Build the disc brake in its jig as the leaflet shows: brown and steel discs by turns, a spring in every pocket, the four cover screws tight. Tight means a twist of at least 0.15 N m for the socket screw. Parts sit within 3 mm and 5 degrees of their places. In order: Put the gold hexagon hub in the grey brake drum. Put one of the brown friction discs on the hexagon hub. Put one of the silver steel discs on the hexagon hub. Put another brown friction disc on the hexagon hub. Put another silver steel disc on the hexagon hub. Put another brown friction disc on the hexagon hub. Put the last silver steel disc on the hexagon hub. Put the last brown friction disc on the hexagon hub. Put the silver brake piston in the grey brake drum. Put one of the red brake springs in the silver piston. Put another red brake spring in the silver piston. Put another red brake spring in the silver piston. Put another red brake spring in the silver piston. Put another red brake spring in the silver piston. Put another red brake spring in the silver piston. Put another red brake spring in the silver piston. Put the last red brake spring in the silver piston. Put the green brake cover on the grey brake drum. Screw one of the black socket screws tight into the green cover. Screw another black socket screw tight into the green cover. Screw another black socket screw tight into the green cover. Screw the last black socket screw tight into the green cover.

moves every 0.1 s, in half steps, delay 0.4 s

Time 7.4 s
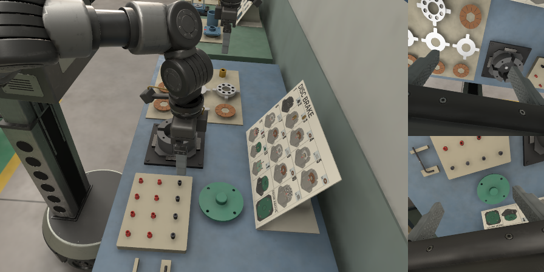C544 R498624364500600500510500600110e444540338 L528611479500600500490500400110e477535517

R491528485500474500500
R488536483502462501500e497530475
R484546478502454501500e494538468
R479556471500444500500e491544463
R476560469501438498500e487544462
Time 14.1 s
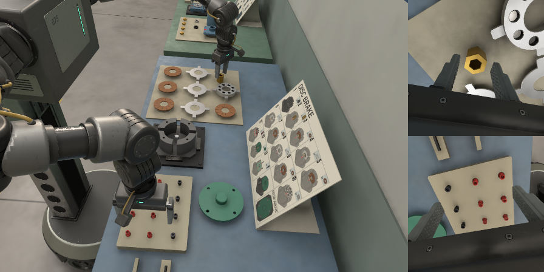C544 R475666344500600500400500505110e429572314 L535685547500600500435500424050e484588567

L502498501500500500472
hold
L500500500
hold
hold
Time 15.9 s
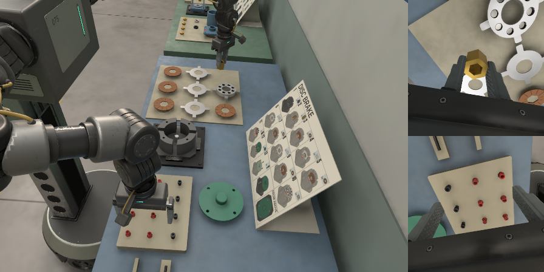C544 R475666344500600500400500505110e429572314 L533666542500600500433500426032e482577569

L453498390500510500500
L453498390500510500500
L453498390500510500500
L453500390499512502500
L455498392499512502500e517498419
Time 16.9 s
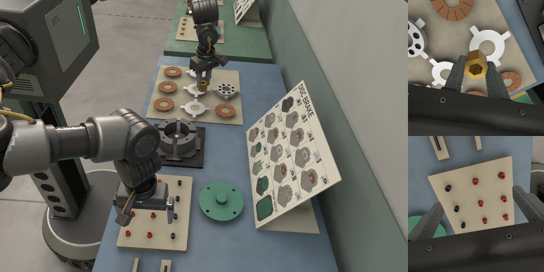C544 R475666344500600500400500505110e429572314 L511662488500600500421500439032e490571543

L455498392500512500500e488490397
L453498390499510502500e484500399
L455500395499510502500
L457500401498510499500
L469508426498508499500
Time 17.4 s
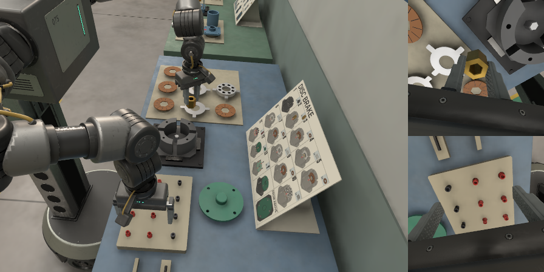C544 R475666344500600500400500505110e429572314 L500662461500600500415500447032e491568519

L478518453
L490518480500502500500
L496512495
hold
hold
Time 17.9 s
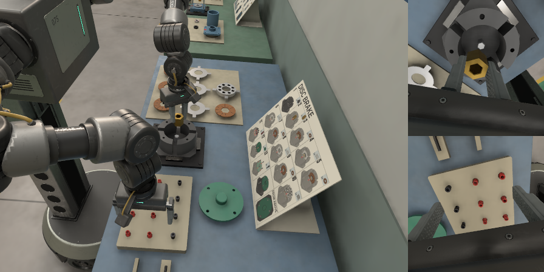C544 R475666344500600500400500505110e429572314 L490663437500600500411500454032e486570495

L500498500
hold
hold
L500516500
L500534500
L498546499
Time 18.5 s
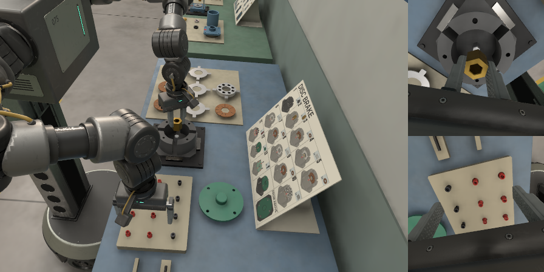C544 R475666344500600500400500505110e429572314 L489666436500600500411500454032e486572492

L500546500
L499546502
L499544502e501526496
L500540500e497524490
L500530500
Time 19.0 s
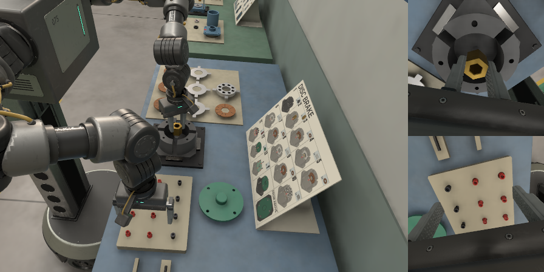C544 R475666344500600500400500505110e429572314 L489673435500600500411500454032e486577491

L500516500
hold
hold
L500500500500500500510
L500500500500500500509
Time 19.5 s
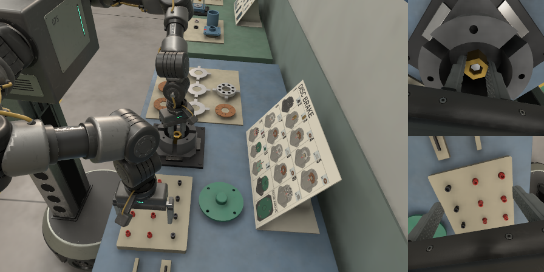C544 R475666344500600500400500505110e429572314 L489683436500600500411500454032e486584489

hold
hold
hold
hold
L499474502
L499448504
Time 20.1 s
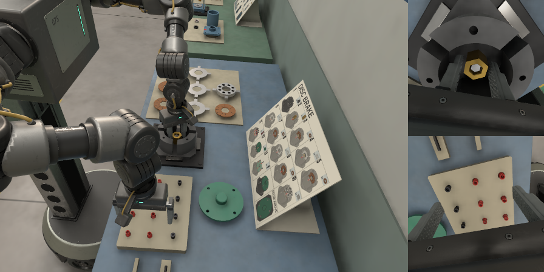C544 R475666344500600500400500505110e429572314 L489683435500600500411500454041e486584489

L496428515
L487428533500502500500
L480450565e515454562
L473476590500504500468e521468584
L468494607e520484592
L467498611500506503500e516492593
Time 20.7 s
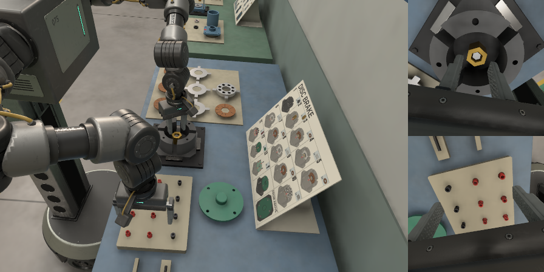C544 R475666344500600500400500505110e429572314 L488673437500600500411500454041e486578492

L466500610
L467500608502506501500
L467502608
L468504607500504500500
L470518598500504500500e498508584
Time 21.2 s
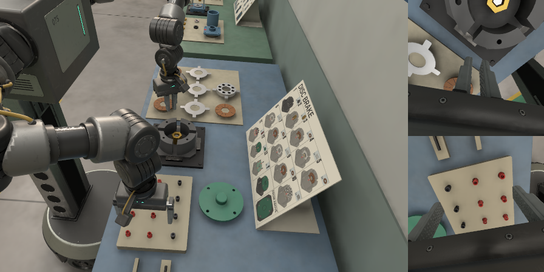C544 R475666344500600500400500505110e429572314 L481667461500600500409500458007e491571512

L472534585502504501500
L483548555
L490552525
L498540506
L500520500
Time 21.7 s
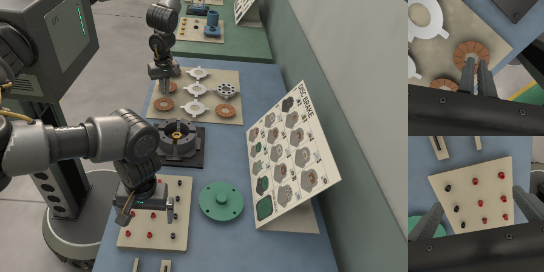C544 R475666344500600500400500505110e429572314 L473670486501600499408500461007e491571535

hold
hold
hold
L500500500
L500512500
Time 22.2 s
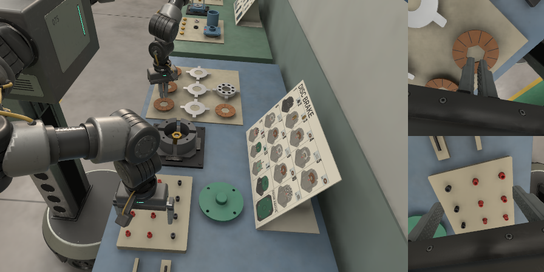C544 R475666344500600500400500505110e429572314 L472679491500600500408500461007e492580540

L500532500
L500546503
L500548503
L502536501
L499520502
L500506500498500499509
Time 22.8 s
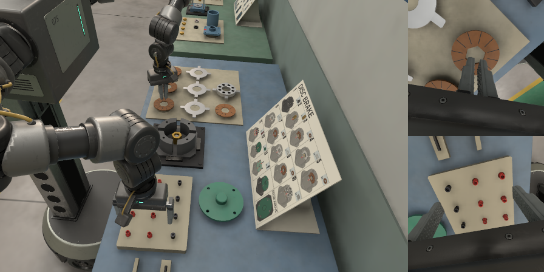C544 R475666344500600500400500505110e429572314 L472681491500600500408500461007e492583540

hold
hold
L500500500
hold
hold
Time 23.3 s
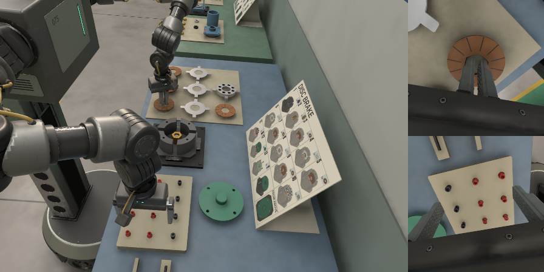C544 R475666344500600500400500505110e429572314 L472689492500600500408500461007e492590540

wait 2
L500474500
L500446500e498448496
L501416493e497420498
L505406481e493414487
L514416453502498501500
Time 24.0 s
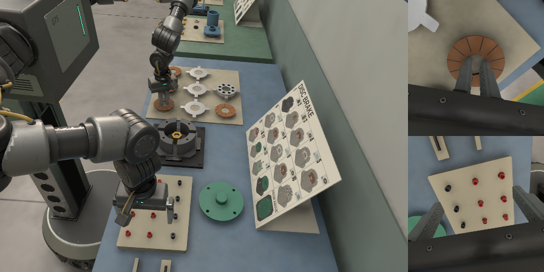C544 R475666344500600500400500505110e429572314 L472689492500600500408500461013e492590541

L522442426
L527472402500496500500
L532490393500496500500
L532498390500496500500
L532498393500496500500e494502410
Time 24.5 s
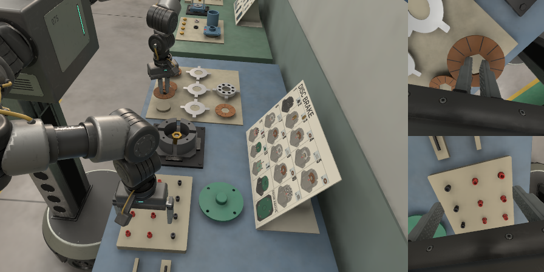C544 R475666344500600500400500505110e429572314 L474669486500600500408500461013e491573538

L532500393498496499500e488502407
L532500393498496499500e484504407
L531500398498496499500e480508408
L529502404498496499500e476510410
L522514429
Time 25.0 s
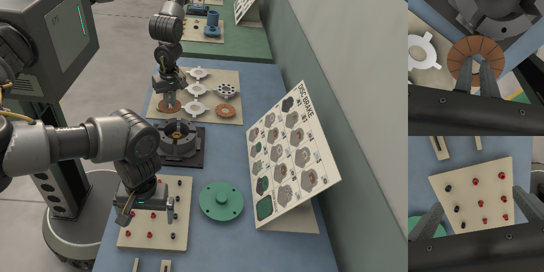C544 R475666344500600500400500505110e429572314 L482667459500600501409500458013e491571515

L512524459498498499500
L507524485
L504514498
hold
hold
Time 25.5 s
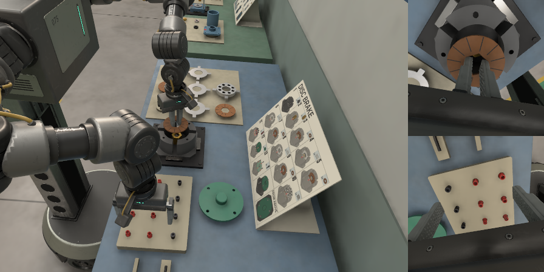C544 R475666344500600500400500505110e429572314 L488669437500600500411500455013e486573493

L497500500
hold
hold
hold
hold
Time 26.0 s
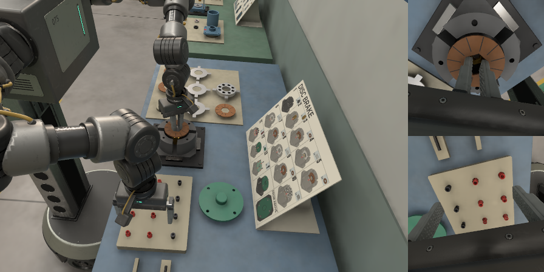C544 R475666344500600500400500505110e429572314 L489672436500600500411500455013e486576491

L499498502
hold
hold
L502498501
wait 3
L500516500
L500532500
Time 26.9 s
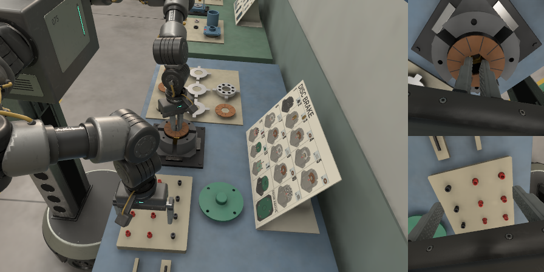C544 R475666344500600500400500505110e429572314 L489672436500600500411500455013e486576491

L499538502
L502530501
L500518500
hold
hold
hold
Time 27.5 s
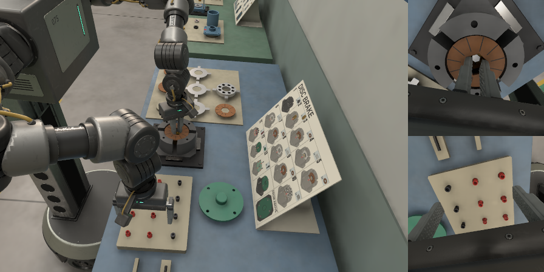C544 R475666344500600500400500505110e429572314 L489676436500600500411500455013e486580491

hold
L499500502500500500496
hold
hold
L500498500
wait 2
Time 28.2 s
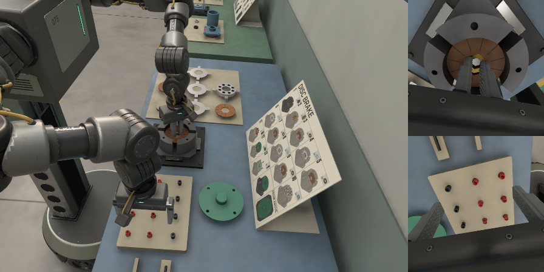C544 R475666344500600500400500505110e429572314 L489679436500600500411500455013e486582491

hold
L500476500
L500454503
L505442514
L508450529500500500503
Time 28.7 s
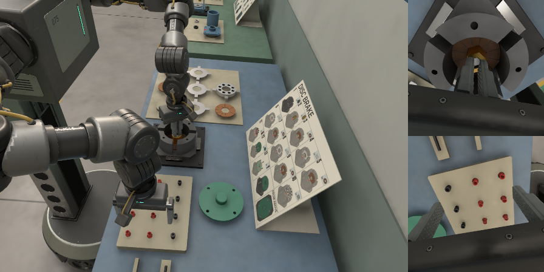C544 R475666344500600500400500505110e429572314 L489679436500600500411500455008e486582491

L519466557500502500500e512464553
L525488582502504501500
L530498599502506501500
L533500601
L533500601500504500500
